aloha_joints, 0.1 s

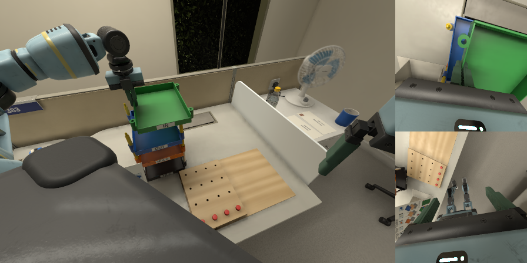R joints 113 29 -62 116 -69 115 -87, 347 -115 454, 0 0 -100, 0 -100 0, 110. L joints 136 79 -114 96 95 -95 -111, 422 517 331, 1 2 -100, 79 -61 0, 3. Torso joints 482. Base. Head 32 44. Camera 128 44 658, 61 38 -69, 53 -85 0
[2.371, 1.372, -1.986, 1.682, 1.661, -1.657, -1.937, 0.02, 1.969, 0.511, -1.084, 2.023, -1.208, 2.002, -1.518, 1.00, 0.482, 0.000, 0.000, 0.000, 0.560, 0.768]

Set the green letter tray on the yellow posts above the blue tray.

[2.365, 1.402, -1.976, 1.658, 1.644, -1.665, -1.985, 0.00, 1.969, 0.513, -1.084, 2.023, -1.208, 2.002, -1.519, 1.00, 0.482, 0.000, 0.000, 0.000, 0.559, 0.768]
